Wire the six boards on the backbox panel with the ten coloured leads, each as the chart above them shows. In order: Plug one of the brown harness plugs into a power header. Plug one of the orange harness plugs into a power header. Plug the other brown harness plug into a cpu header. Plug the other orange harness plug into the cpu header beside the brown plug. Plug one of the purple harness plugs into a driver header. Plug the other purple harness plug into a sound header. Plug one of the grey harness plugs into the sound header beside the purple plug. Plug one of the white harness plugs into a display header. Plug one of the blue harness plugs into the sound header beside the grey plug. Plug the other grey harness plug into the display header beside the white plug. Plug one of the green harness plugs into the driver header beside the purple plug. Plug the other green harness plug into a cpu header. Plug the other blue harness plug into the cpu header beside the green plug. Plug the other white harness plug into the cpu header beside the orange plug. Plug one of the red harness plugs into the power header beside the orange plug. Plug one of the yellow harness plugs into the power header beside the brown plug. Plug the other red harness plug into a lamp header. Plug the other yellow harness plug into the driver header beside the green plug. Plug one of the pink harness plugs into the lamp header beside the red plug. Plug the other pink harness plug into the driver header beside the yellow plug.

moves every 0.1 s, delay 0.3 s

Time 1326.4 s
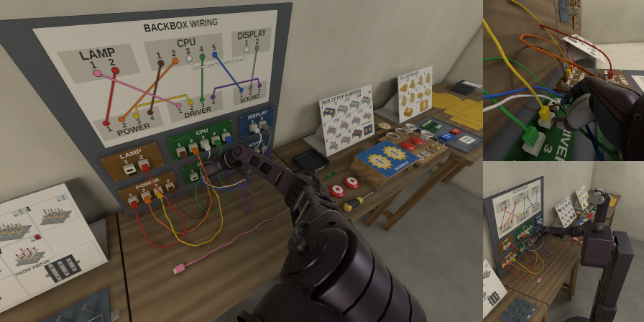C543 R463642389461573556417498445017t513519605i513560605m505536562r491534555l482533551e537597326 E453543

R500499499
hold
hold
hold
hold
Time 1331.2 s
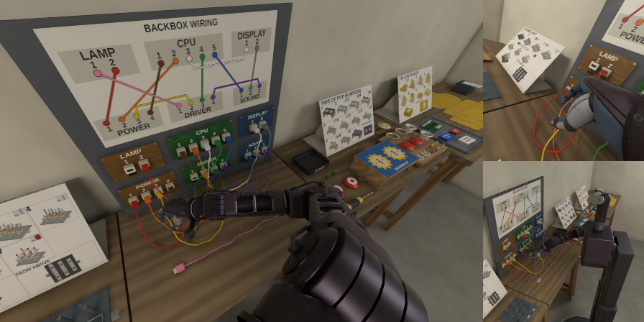C543 R441634329456589489420467551017t513519605i513560605m505536562r491534555l482533551e545595325 E453543

hold
R500500499
hold
hold
R501503498498501500500
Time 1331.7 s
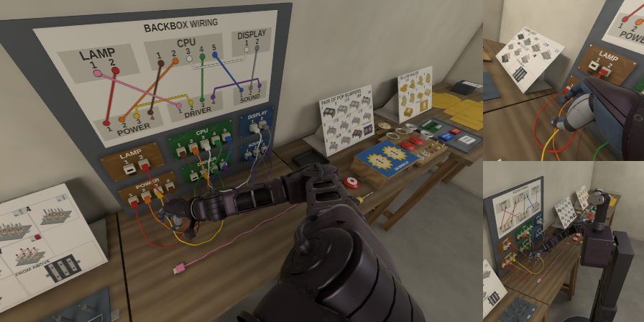C543 R441634329456589488420467551017t513519605i513560605m505536562r491534555l482533551e544589329 E453543

R504508496496503501500
R507514493492507502500
R510521491489509503500
R512524490488510503500
R513526489487511503500
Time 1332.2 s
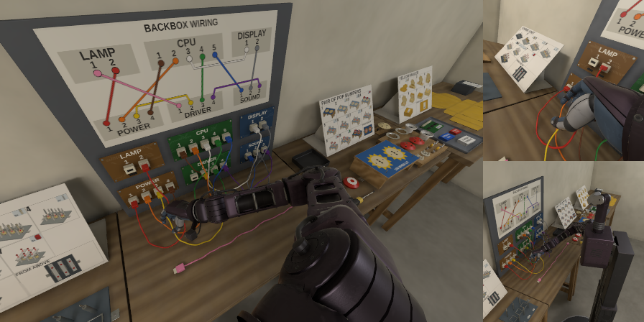C543 R443638328454587485424469557017t513519605i513560605m505536562r491534555l482533551e546592327 E453543

R513527489487511503500
R513527489487511504500
R513526489487511504500e511517475
R513526489487511503500
R512525490487511503500
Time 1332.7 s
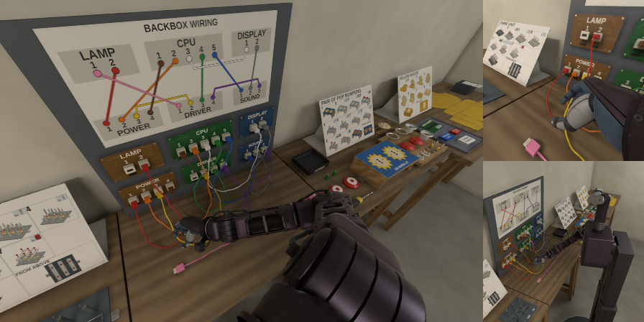C543 R449651323444579475438481576017t513519605i513560605m505536562r491534555l482533551e552603315 E453543

R511524490488510503500
R509518492491507502500
R506512495495505501500
R502506497
R500502498499501500500
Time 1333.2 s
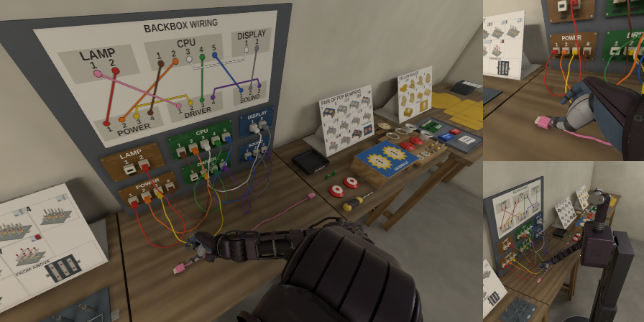C543 R456664317435569469454497589017t513519605i513560605m505536562r491534555l482533551e556611302 E453543

hold
hold
hold
hold
R499500500
R498500500
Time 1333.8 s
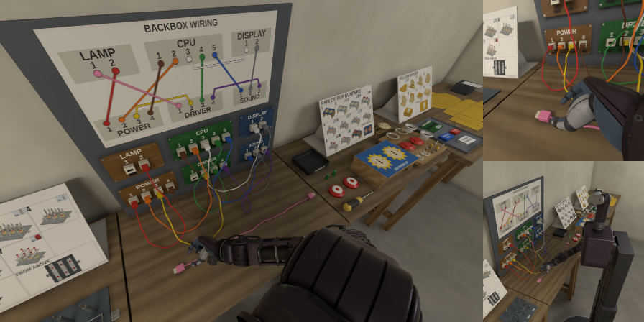C543 R456665317434568469456498590017t513519605i513560605m505536562r491534555l482533551e557612300 E453543

R498500500
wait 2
R494503497501499500500
R487507495
R481511492501498501500
R480514492502497501500
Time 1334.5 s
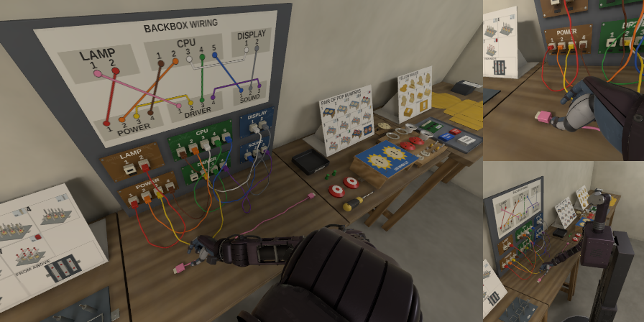C543 R455666317434568469456498590017t513519605i513560605m505536562r491534555l482533551e556612300 E453543

R486515494
R493515497
R497512499
R499509499
hold
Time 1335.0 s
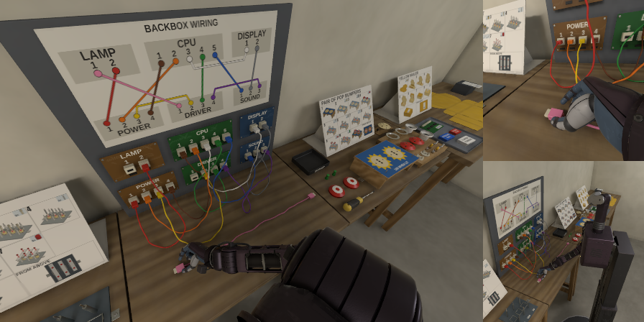C543 R448673314434568468453496588017t513519605i513560605m505536562r491534555l482533551e548618296 E453543

hold
Rt499505500i500496500
hold
Ri500496500
Rt498505500i500495500
Rt498505500
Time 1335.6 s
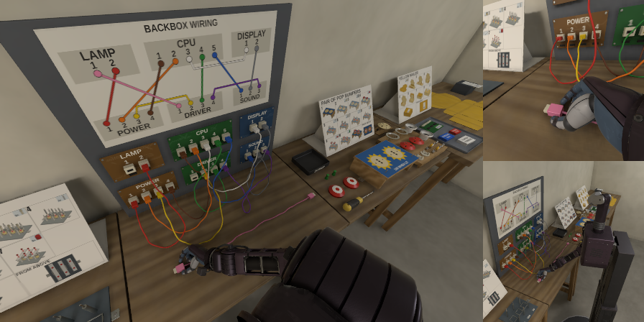C543 R447675314434568468453496588014t514520605i513558605m505536562r491534555l482533551e547619295 E453543

Rt498505500i500495500
R499501500t498504499i500496499
Rt499511496i502490497m500500498r500500498l500500498
Rt500518494i503484494m500500497l501500498
Rt500519493i503484494r500500497
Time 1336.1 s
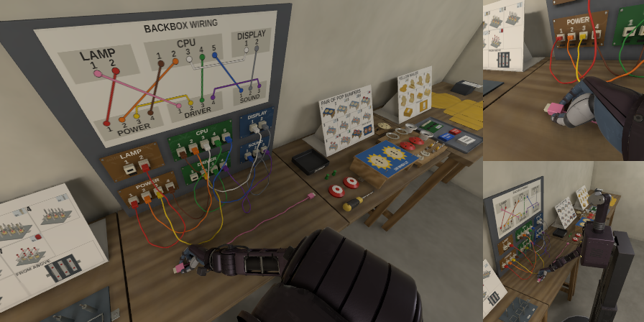C543 R447675314434568468453496588008t515524605i513554606m505536562r491534555l482533551e547619295 E453543

Rt500519493i503483493m500500497l501501498
Rm500500497r500500498l501500498
Rt499513496i501488496r500500498
Rt498508498i499492498m500500497r500500498l500500498
Rr500500498l500500498
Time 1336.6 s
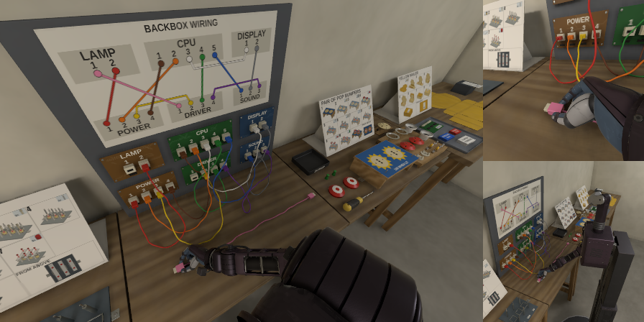C543 R447675314434568468453496588006t515526604i515553605m505536557r492534552l483533547e547619295 E453543

Rt499510497i501489497m500500497r500500498
R499497500t500514496i503485495m500501498r500501498l500500498
R500492500t500517495i503483494
R501483500500503500500t500512497i502488496m500501499l500501499
R502476500500507500500r500501499l500501499
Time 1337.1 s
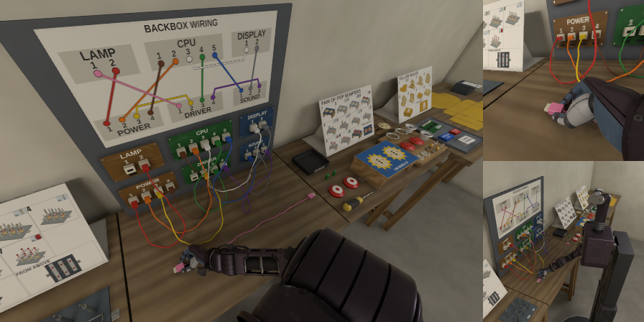C543 R447675314434568468453496588007t514526604i513553605m506537554r492534549l482533545e547619295 E453543

R504472500500511500500e512499491
R505471501500515500500t501512496r500501499l500501499
R506470502499517499500t501515495i502486495
R507470503499518499500t502517494i503483494r500501499
R506475507500519499500t502519493i503481493
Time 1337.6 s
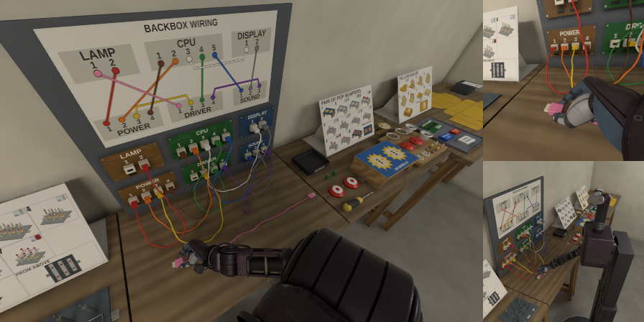C543 R450661315430568481471497595007t514526605i513553605m506538553r492535548l482534543e552618292 E453543

R505480512500519499500t502522492i504479492
R504488518499519499500t502524491i504477490e488509487
R502494523499518499500t502525490i502475489
R501497528500518499500t505521492i497478490
R501499529500518499500t506514496i499485495m500500499
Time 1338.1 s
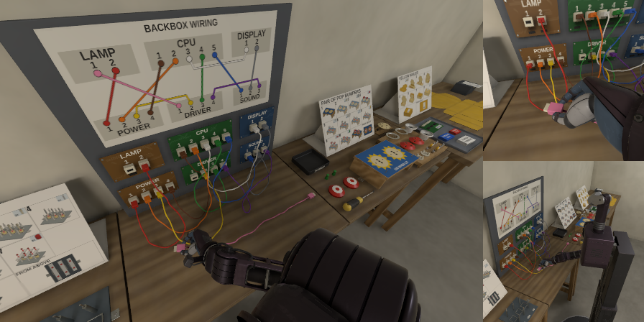C543 R453650321428570502501498600006t512527604i520552606m506538553r492536547l482535543e550622282 E453543

R502500529499519499500t505511496i500488496
R502499529499519499500t502512496i502489496
R501499529500519499500t500514495i502486495e473506501
R501499528500518499500t500517494i503484494
R501499529500518499500t499514495i502486495
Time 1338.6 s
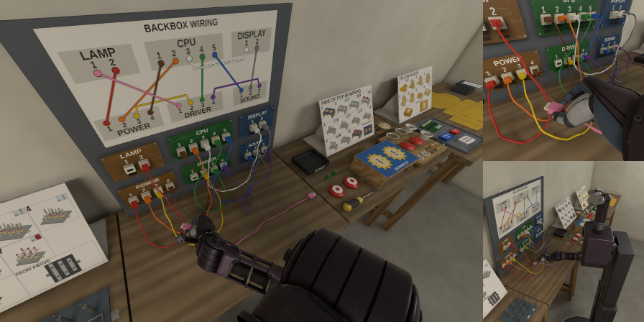C543 R455649339435571527538500593007t517526605i513553605m506538552r492536547l482535543e538627278 E453543

R501499529499519499500t499512497i502488497
R501498529499519499500t499512496i502487496
R501498529500518498500t500515495i503485495
R501498529500518498500t500518494i503482493
R501499529500519499500t500515495i503484494
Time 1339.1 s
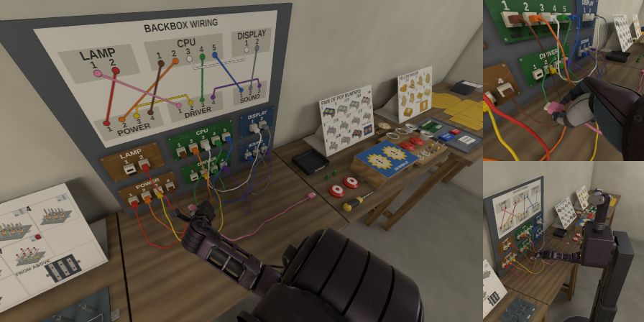C543 R456649354447572544564500576007t516526605i513553605m506538552r492536547l482535543e521629281 E453543

R501499529500518499500t500518494i503482493e460492508
R499499528499516499500t500515495i503485495e458490506
R496501524499512499500t499518494i503482494e467488511
R493502522500507500500t499521492i503480492
R492503520500503500500t500523491i503477490
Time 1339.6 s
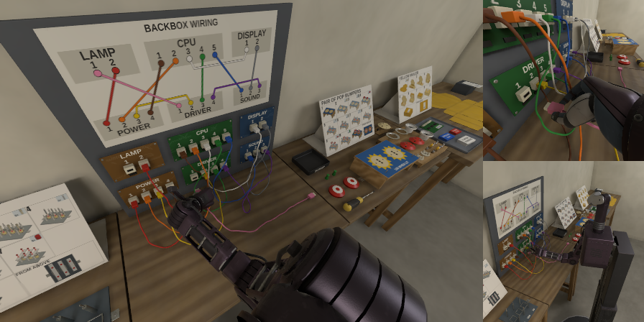C543 R457649371466574558586499552007t516526604i514553605m506538552r492536547l482535543e501625287 E453543

R492504517t501521492i501479491
R493503512t502523491i502477490
R495501507t502516495i503484495
Rt501512496i502488496
R499499499
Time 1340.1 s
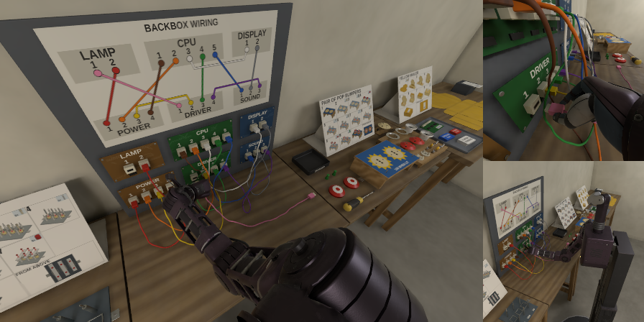C543 R454651381470574560589499546007t513526604i513553605m506538552r492536547l482535543e493619295 E453543

hold
Ri502487496
hold
hold
hold
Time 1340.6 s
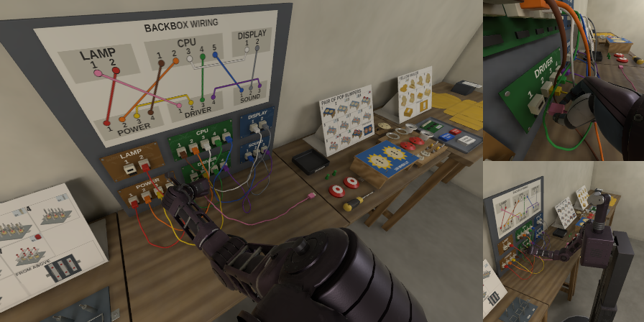C543 R453651382470574560589499546007t513526604i513553605m506538552r492536547l482535543e492618296 E453543

hold
R501499499
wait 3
R499499500501502500500
R498498501502504500500
R497498502502505500500
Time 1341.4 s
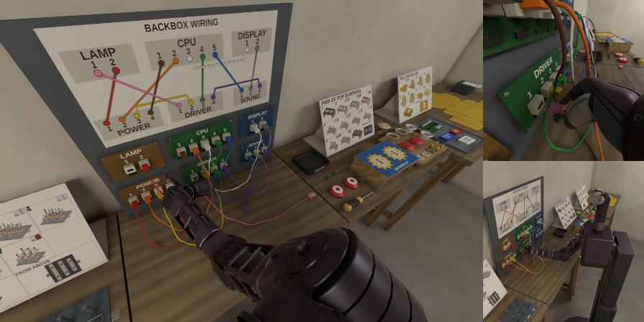C543 R453651382470574560589499546007t513526604i513553606m506538552r492536547l482535543e492618296 E453543

R497498502502504501500
R497498502
R498499501
R498499501
R498499502
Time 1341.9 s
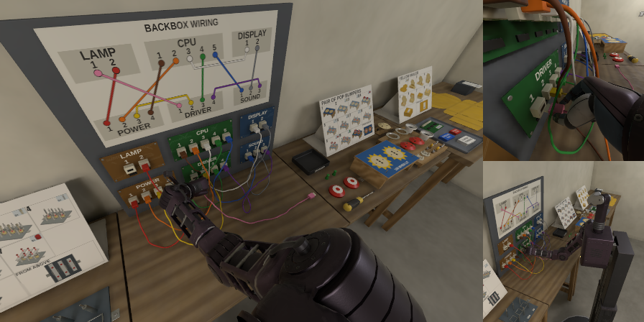C543 R452650384473572564592499540007t513526604i513553606m506538552r492536547l482535543e489616297 E453543

R499500502501500501500
R499500501502500501500
R499499501499500500500t502514496i502486495m500500501
R498498501496500499500t503517495i503483494
R498499501498500500500t503519494i503481493
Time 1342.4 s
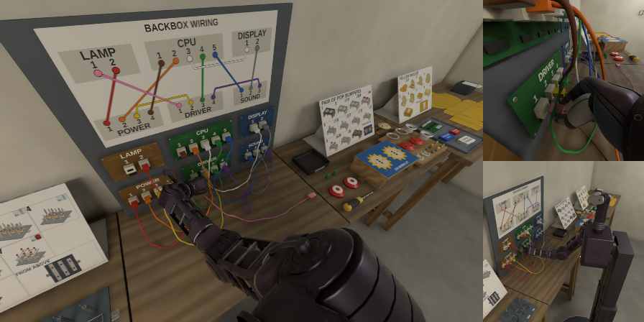C543 R452650385472571564592499540007t512526604i513553606m506538552r492536547l482535543e489615298 E453543

R499500501501500501500t504521493i504479492
R499500501t504524491i504477490
Rt504526489i503474488
Rt505524490
hold
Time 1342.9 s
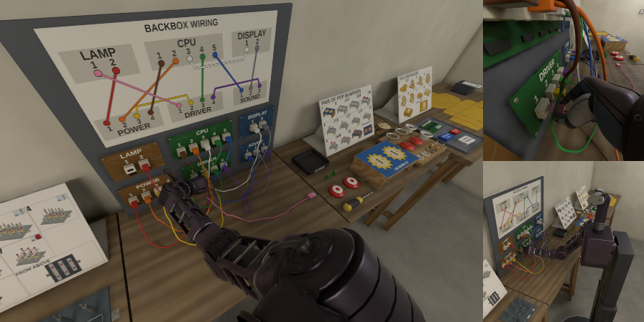C543 R452650386472572563592500540006t511527604i517553606m506538553r492536547l482535543e488615299 E453543

hold
R497501499503505501500t508528487i504471485
R495502498505509502500t509531485i505468483
R495501499501507500500t509532484i505467482
R496499500496503498500
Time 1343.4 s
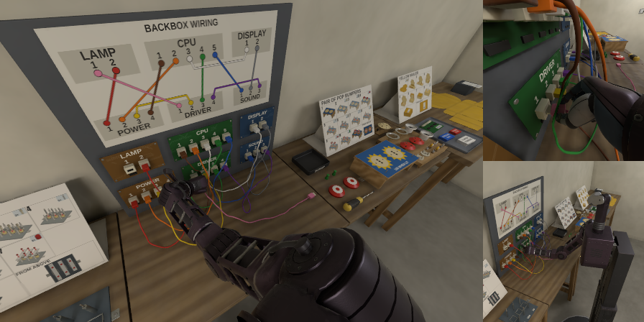C543 R451650386473572564592500539005t508528604i514553606m506538553r492536547l482535543e487614299 E453543

R497497501494501498500
R497497502495501498500
R497500501500501500500
R497503500506500503500
R497505500508500506500
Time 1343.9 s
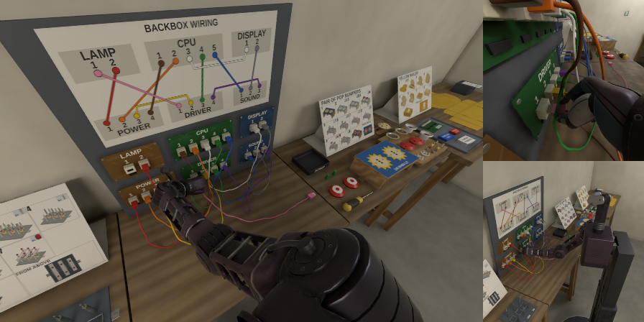C543 R450650386479574564595500531005t507528604i514553605m506538553r492536547l482535543e482610302 E453543

R497504500507500505500
R496501501501500501500
R495497503493500496500
R495495504488500494500
R495495503489500495500
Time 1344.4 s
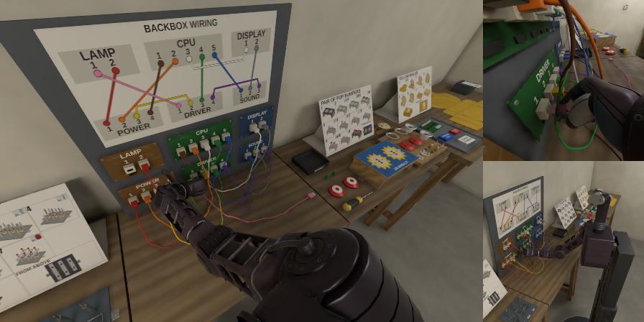C543 R450651386477567571595502530004t507529603i514553606m506538553r492536547l482535543e483612301 E453543

R495499502498500499500
R496503501506500504500
R496504501506499504500
hold
hold
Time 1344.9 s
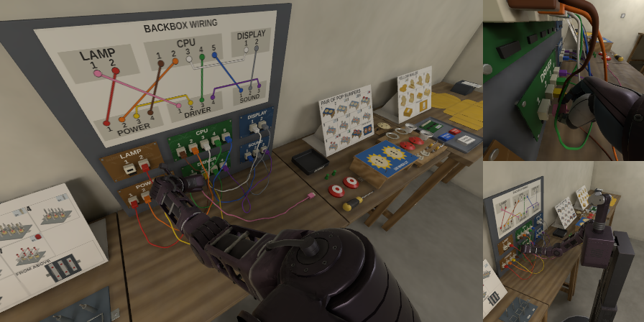C543 R450650386481575563596500528004t505529603i514554606m506538553r492536547l482535543e481609303 E453543

hold
R497500500500498500500t510529487i505468484
R499500498501497500500t510527488i505469485
R500501497501496499500i505470486
R502501495500495499500t509526488
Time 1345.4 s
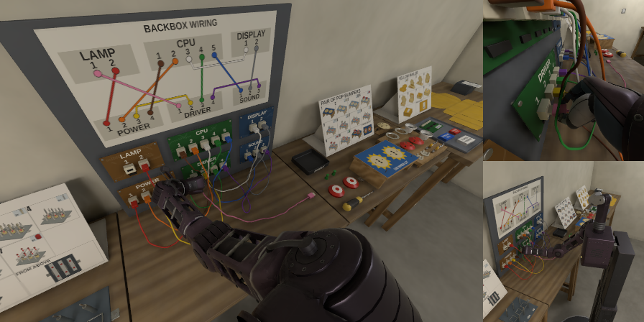C543 R450650386479572566596501529004t506529603i514554606m506538553r492536547l482535543e482610302 E453543

R504500494500495499500t508526489i504471487
R506499494501495498500t507523491i504475489
R506498494501496499500t506516495i502482494m500500499
R504498495500497499500t507513497i501486496
R502499496
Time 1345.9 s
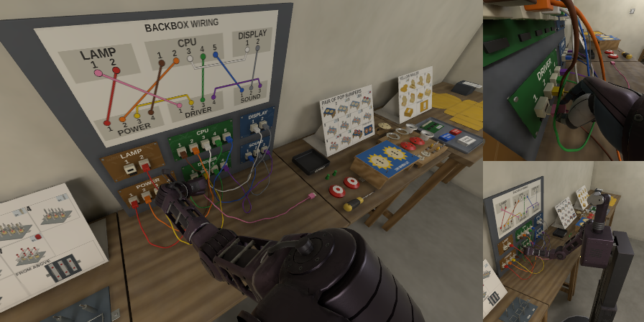C543 R452651384475572565593500536005t507528604i514553606m506538553r492536547l482535543e488615297 E453543

Rt505514496i502485495
hold
hold
hold
R499499501501500502500
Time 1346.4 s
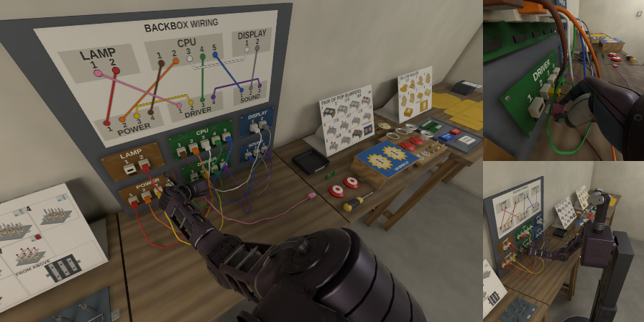C543 R453650382474572564592498540007t511526605i513553606m506538552r492536547l482535543e490617296 E453543

R499500502501500503500
R499500503500500504500
R498500503500500504500
R498499502
R498499501
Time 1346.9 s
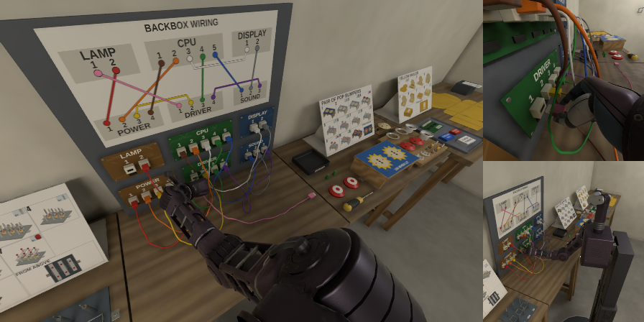C543 R453650384471571564592502539007t511526605i513553606m506538552r492536547l482535543e490617296 E453543

R498499501
R498499502
R499500502502500501500
R499500501
R498499501499500500500t504518495i503483494m500500501
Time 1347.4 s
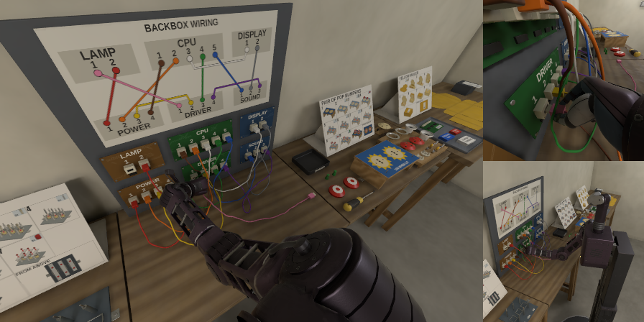C543 R452651385470570564592503539007t511526605i513553606m506538552r492536547l482535543e489616298 E453543

R498498502496500499500t504520494i503480493
R498499502498500500500t505523492i504478491
R498500502501500501500t505525491i504476490
Rt506527489i505474488
R498500502t506528488i504472487
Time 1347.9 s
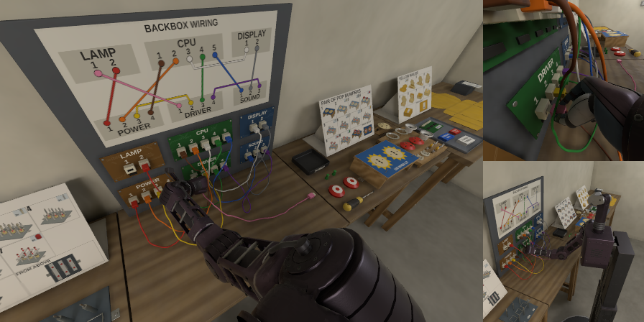C543 R451650386470571563592505539006t509526605i513553606m506538553r492536547l482535543e488615299 E453543

hold
hold
hold
hold
hold
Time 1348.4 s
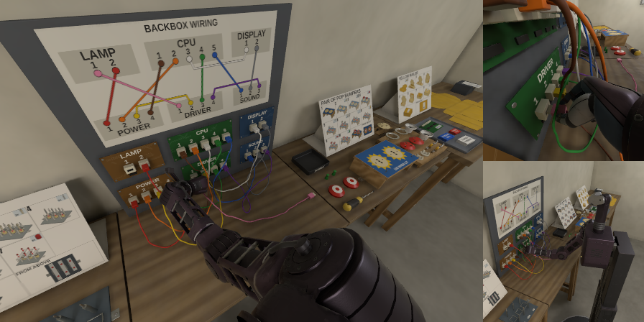C543 R451650386469570564592505539005t508528604i514553606m506538553r492536547l482535543e488615299 E453543

R498500500
R500500498
R501500495
R502500493501500499500
R502499493t506520493i502479492
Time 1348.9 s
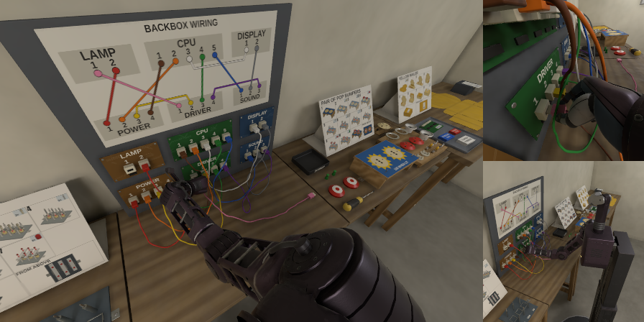C543 R452650386469570564592505539005t508528604i514553606m506538553r492536547l482535543e488616298 E453543

R503499494t506514496i501485495
R502500496500500499500
hold
hold
hold
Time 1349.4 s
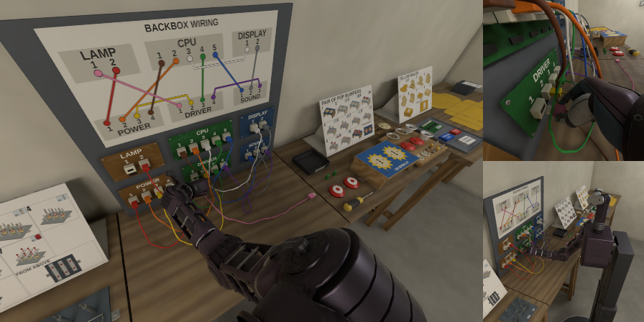C543 R453651383470570565592503539006t509527605i514553606m506538553r492536547l482535543e490617296 E453543

hold
R497498500499502502500
R495497502498504503500
R495497502499504502500
R497498502
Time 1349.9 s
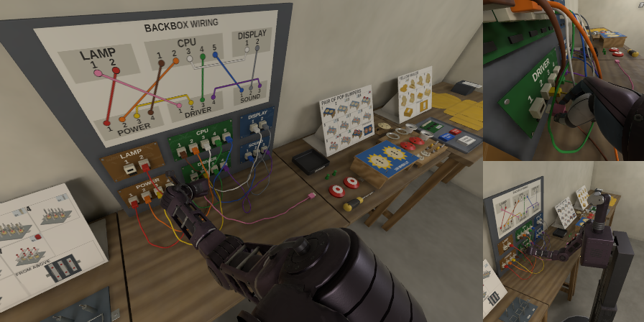C543 R453650383470570564592504538007t510526605i514553606m506538553r492536547l482535543e489617296 E453543

R499499502
R499499502
R499500501501500501500
R499500501
R498499502499499500500t504517495i502482494
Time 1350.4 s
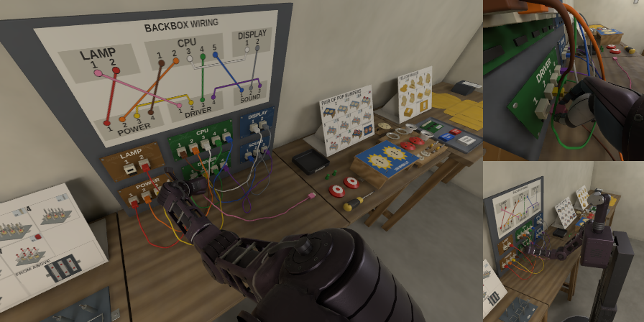C543 R451650385471571565594506535007t510526605i514553606m506538553r492536547l482535543e487614298 E453543

R498498502496499499500t505520493i503480492
R498499502498500500500t505522492i503477491
R498500502501500501500t506524490i504475489
R497500501502500501500t506526489i501473487
Rt507526489i501472487
